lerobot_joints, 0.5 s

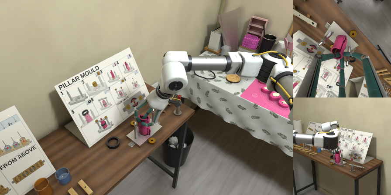R joints 74 72 -70 106 -109 73 126, 584 -349 109, 42 0 -91, 4 100 2, 5, tips 0 -8 200, 8 5 200, -9 5 201. Torso joints 339. Base. Camera 279 223 798, 34 -68 -65, -90 -45 0
{"j1.pos": 73.6, "j2.pos": 72.5, "j3.pos": -69.5, "j4.pos": 105.6, "j5.pos": -108.6, "j6.pos": 72.6, "j7.pos": 126.3, "grip.pos": 3, "thumb_x.pos": 0.0, "thumb_y.pos": -7.6, "thumb_z.pos": 200.1, "index_x.pos": 8.2, "index_y.pos": 4.9, "index_z.pos": 200.4, "middle_x.pos": -8.5, "middle_y.pos": 4.8, "middle_z.pos": 200.9, "t1.pos": 339.1, "forward.pos": 0.0, "left.pos": 0.0, "turn_left.pos": 0.0}

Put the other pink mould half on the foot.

{"j1.pos": 73.9, "j2.pos": 70.6, "j3.pos": -69.7, "j4.pos": 102.7, "j5.pos": -108.1, "j6.pos": 75.4, "j7.pos": 126.7, "grip.pos": 0, "thumb_x.pos": 0.0, "thumb_y.pos": 3.0, "thumb_z.pos": 196.4, "index_x.pos": 0.6, "index_y.pos": -3.7, "index_z.pos": 196.6, "middle_x.pos": -1.4, "middle_y.pos": -4.4, "middle_z.pos": 197.0, "t1.pos": 339.2, "forward.pos": 0.0, "left.pos": 0.0, "turn_left.pos": 0.0}
